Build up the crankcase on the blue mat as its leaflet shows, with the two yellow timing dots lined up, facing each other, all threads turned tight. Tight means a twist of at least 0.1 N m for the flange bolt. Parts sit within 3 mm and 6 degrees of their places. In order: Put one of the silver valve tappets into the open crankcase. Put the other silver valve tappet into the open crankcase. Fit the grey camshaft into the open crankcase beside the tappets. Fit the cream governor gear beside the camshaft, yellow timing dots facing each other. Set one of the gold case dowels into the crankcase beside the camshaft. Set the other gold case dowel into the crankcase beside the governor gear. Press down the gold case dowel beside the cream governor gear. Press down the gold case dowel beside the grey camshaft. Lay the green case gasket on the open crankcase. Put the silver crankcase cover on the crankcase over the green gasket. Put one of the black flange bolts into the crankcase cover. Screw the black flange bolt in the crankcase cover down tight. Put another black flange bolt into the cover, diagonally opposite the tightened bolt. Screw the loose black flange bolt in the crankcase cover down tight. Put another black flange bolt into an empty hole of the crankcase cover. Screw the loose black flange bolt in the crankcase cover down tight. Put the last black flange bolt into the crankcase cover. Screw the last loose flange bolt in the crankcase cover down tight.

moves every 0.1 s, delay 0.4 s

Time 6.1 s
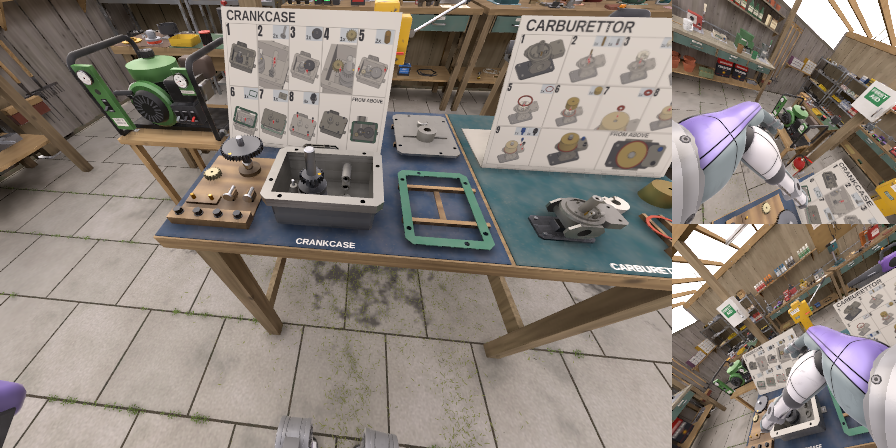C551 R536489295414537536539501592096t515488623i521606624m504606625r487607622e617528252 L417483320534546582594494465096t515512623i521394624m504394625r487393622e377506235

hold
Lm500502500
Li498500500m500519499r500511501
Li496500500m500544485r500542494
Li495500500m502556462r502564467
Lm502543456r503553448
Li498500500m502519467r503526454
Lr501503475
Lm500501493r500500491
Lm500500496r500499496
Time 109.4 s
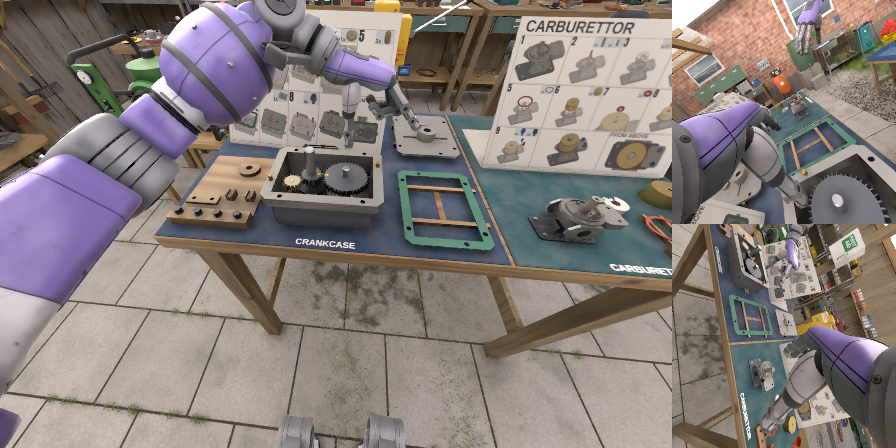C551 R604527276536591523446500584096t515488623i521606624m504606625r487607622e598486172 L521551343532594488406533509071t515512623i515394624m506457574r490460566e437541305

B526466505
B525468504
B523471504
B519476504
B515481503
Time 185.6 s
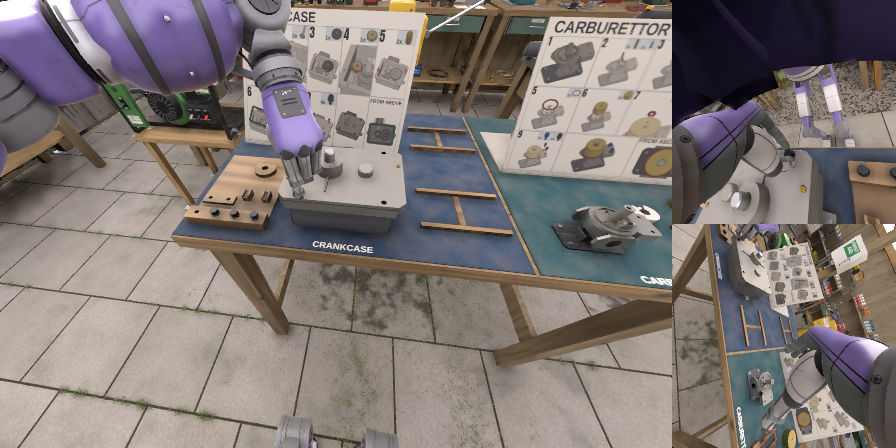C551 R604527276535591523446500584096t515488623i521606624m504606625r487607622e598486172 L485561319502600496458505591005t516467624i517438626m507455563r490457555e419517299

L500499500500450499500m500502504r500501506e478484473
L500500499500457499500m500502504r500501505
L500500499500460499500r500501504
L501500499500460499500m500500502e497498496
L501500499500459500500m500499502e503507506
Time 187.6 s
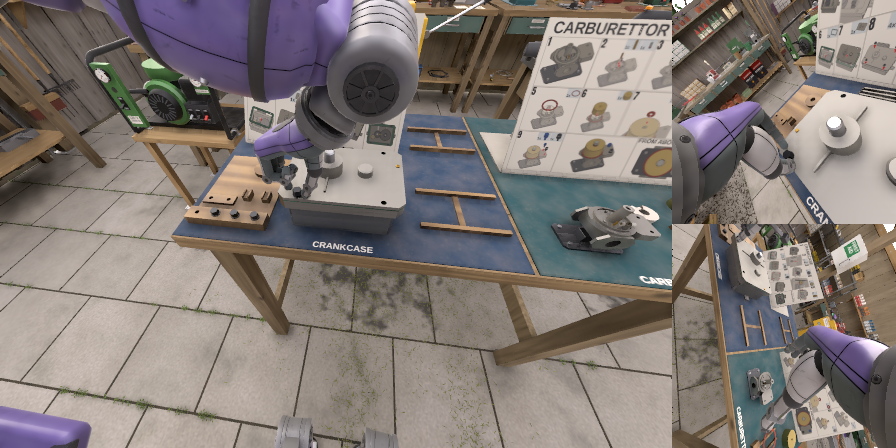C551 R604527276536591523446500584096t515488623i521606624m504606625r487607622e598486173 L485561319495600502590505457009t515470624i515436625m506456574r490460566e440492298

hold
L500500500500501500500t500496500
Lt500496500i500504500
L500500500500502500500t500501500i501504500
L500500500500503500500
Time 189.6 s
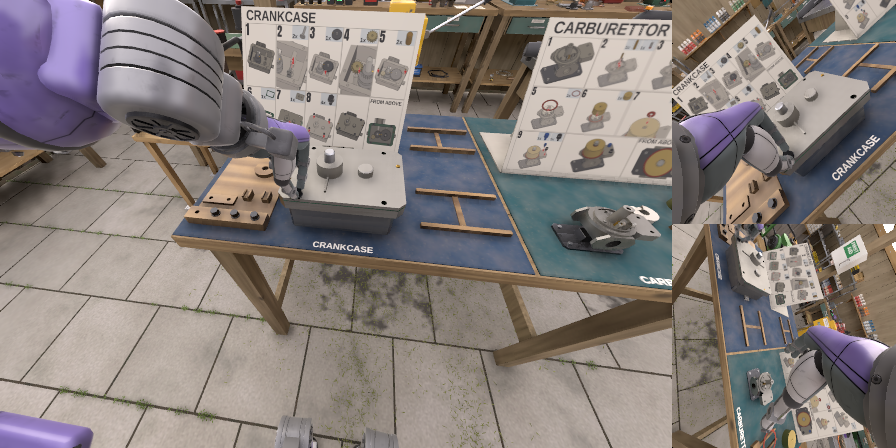C551 R604527276535591523446500584096t515488623i521606624m504606625r487607622e598486172 L485561319501600504456504410001t515465624i516442625m506456566r490459557e401505284

L500499501499541499500
L500499501500544500500
L500500501499549500500
L501500501499554500500e530510531
L501499501499555500500
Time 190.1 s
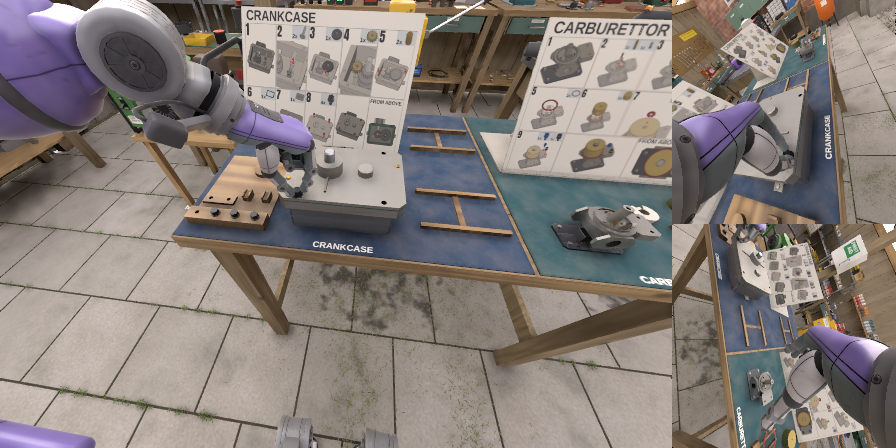C551 R604527276536591523446500584096t515488623i521606624m504606625r487607622e598486172 L485561319505600502405505468001t516464624i516442625m506455563r490458556e393512278

L501499501499556500500e545504535
L501499500499556500500
L501499500499556501500e551498527
L501499500499557501500
L501499500499547501500
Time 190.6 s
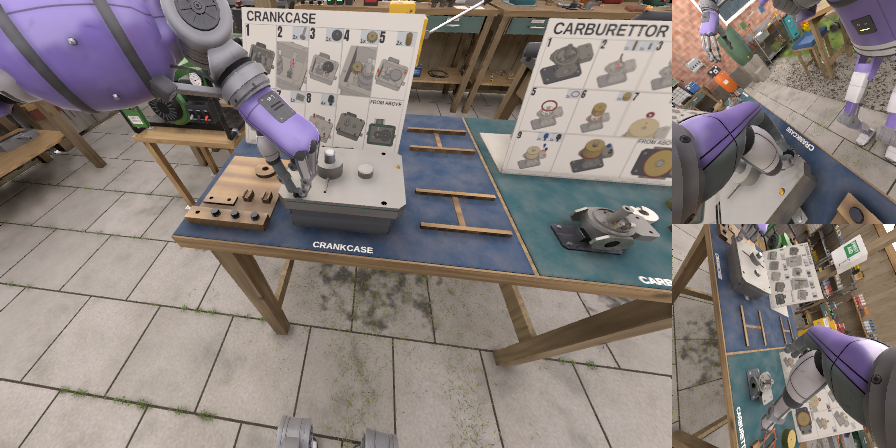C551 R604527276536591523446500584096t515488623i521606624m504606625r487607622e598486173 L485562319504600498418505556001t516464624i516441625m506455563r490458556e405518291

L501499500499524501500
hold
L501499500500501501500
hold
Lt500492498i502509497
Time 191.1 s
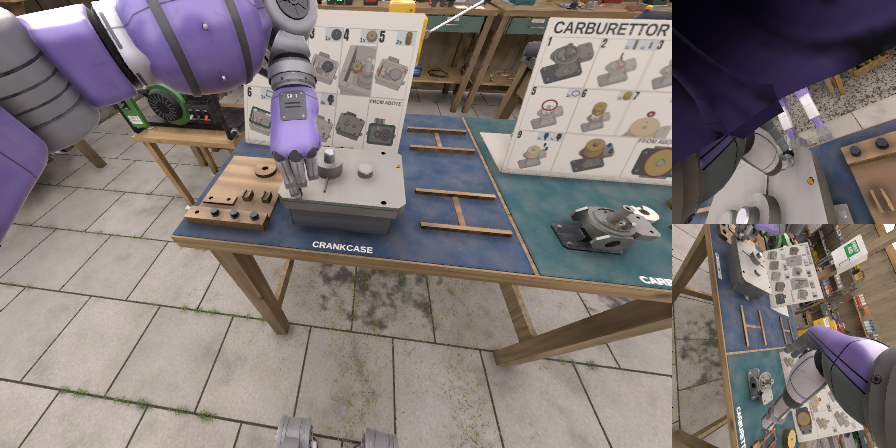C551 R604527276536591523446500584096t515488623i521606624m504606625r487607622e598486173 L485562319502600495494505600001t516464624i516441625m506455563r490458556e428518303

L500498500500498501500t500499500i500501500
L500498500500496500500t500501500i500499500e499495500
L500498500500495500500t500501500i500499500
L500499499500491500500t500502499i500498499
L500500500500483500500t500502500
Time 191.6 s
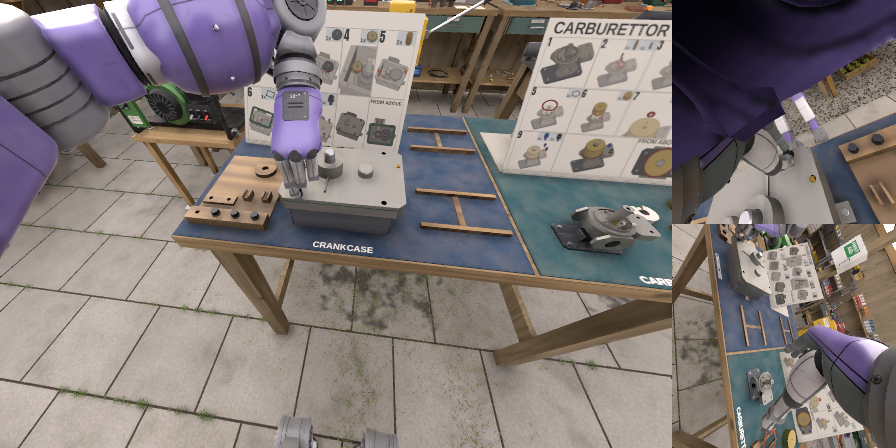C551 R604527276536591523446500584096t515488623i521606624m504606625r487607622e598486173 L485561319501600495496505600001t516464624i516441625m506455563r490458556e431518304

L499500500500472500500
L499500500500459500500t500502500m500500502r500501502e464499485
L499500500500450500500t500502500i499499501m500499504r500501505
Re499499500 L499499500500446499500t500502500i499499501m500501505r500502506e452497472
L499500500500445499500m500502507r500502506
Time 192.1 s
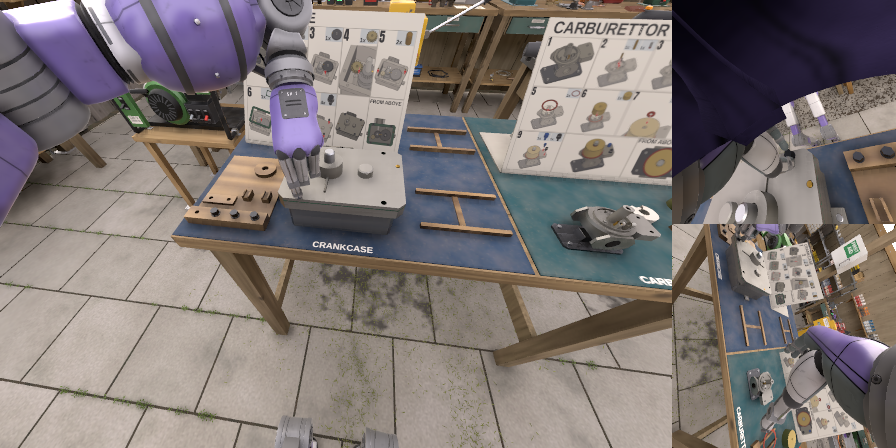C551 R604527276536591523446500584096t515488623i521606624m504606625r487607622e598486173 L485561319501600495475505597006t515467624i516438625m506455563r490458556e427517302

L499500500500445499500i500499500r500501505e458493466
L500500499500446499500m500501505r500500504
L500499499500452499500m500500502e475487472
L500499499501455499500t500501500m500500502
L500500499500457500500m500500502
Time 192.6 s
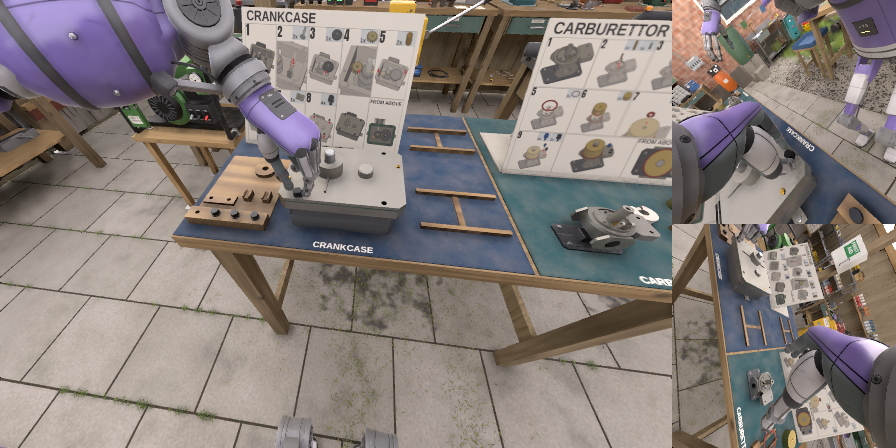C551 R604527276535591523446500584096t515488623i521606624m504606625r487607622e598486173 L485561319504600498408504538008t515469624i515436626m506456570r490460563e406517291

L500500499500458500500
L500500499500459500500e501498500
L501500500500457500500e508509512
L501500501500454499500
L501499501501451499500
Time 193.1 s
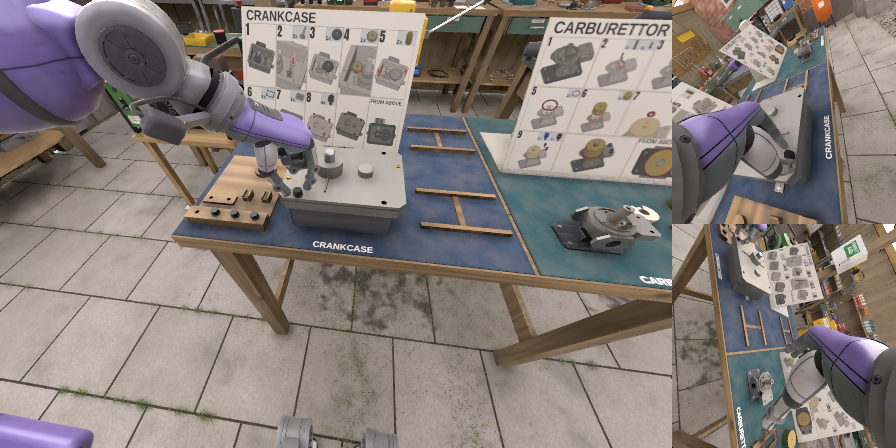C551 R604527276536591523446500584096t515488623i521606624m504606625r487607622e598486173 L485561319504600502411505455009t515470624i515435625m506457574r490460566e393510278

L501499501500448500500
L501499501500446501500
L501500501500445501500e559479531
L501501500500444501500e561475524
L500500500500444501500e560471514
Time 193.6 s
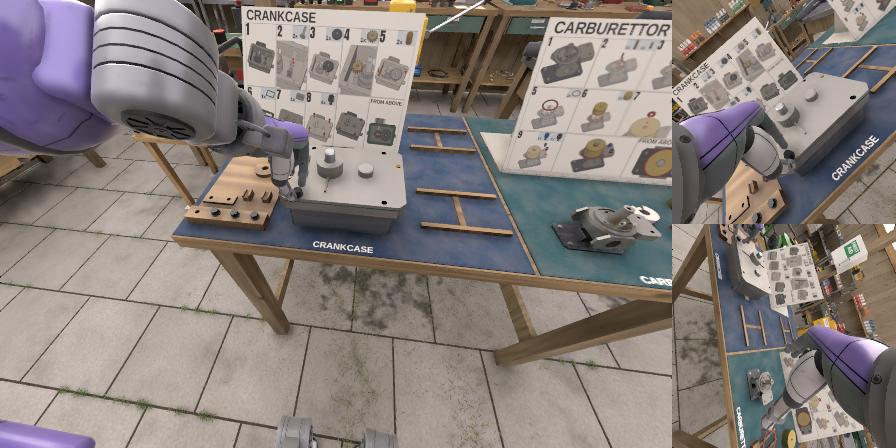C551 R604527276536591523446500584096t515488623i521606624m504606625r487607622e598486173 L485561319502600505473505404009t515470624i515435625m506457574r490460566e400509284

L500500499499445501500e554474507
L500500499499445501500e551474501
L500500500500462501500e535481498
L501500501500484501500
hold
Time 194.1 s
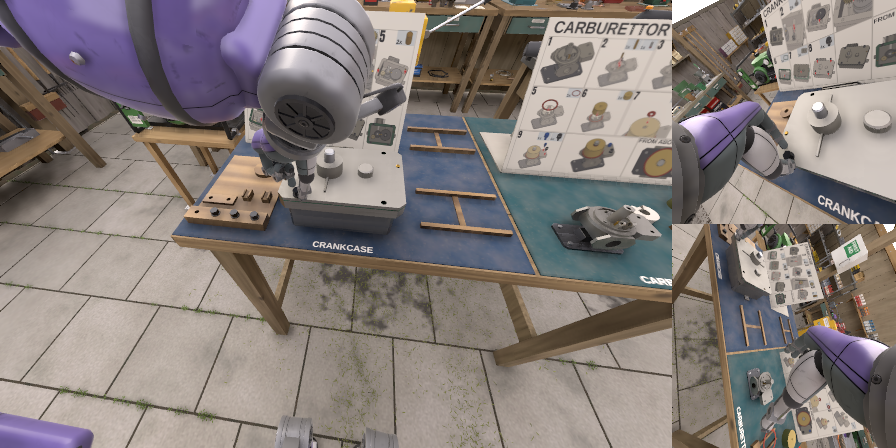C551 R604527276536591523446500584096t515488623i521606624m504606625r487607622e598485173 L485561319498600504566505425009t515470624i515435625m506457574r490460566e428498297

L499500500
Lt500499500i500502500
Lt500496500i500505500
hold
Li501506500
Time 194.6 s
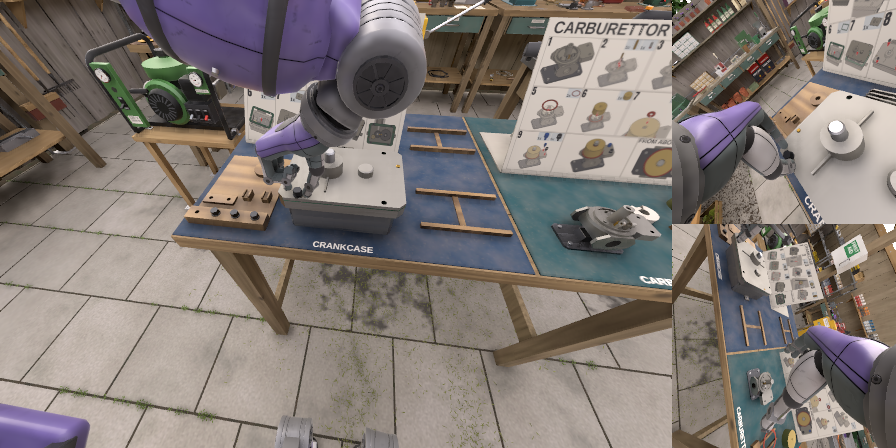C551 R604527276536591523446500584096t515488623i521606624m504606625r487607622e598486173 L485561319495600502592505461009t515470624i515435625m506457574r490460566e442490297

L500501500500501500500t500497500i501506500
Lt500497500
L500500500500502500500t500497499i500505498m500500499
L500500500500503500500t501491497i502511496m500500497r500500498
L500500500500503500500t501484494i503516493r500500497
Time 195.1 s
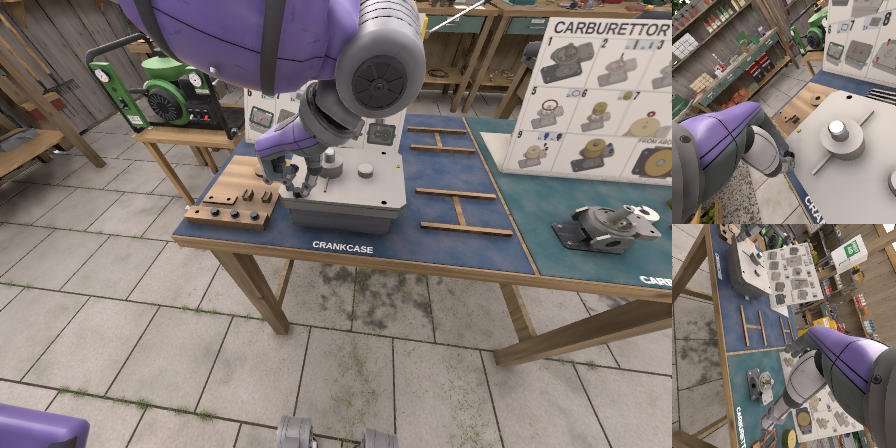C551 R604527276536591523446500584096t515488623i521606624m504606625r487607622e598486173 L485561319495600502592505461003t515467624i516441626m506457574r490460566e442490297

L500500499500509500500i503516493m500500497
L500500500500517500500t501484494i502517493m500500497r500500497
L500500500500532499500t501484495m500500497r500500497e478494492
L499499500500546499500i503517494m500500497
L499499499500554500500m500500497r500500497e449512489
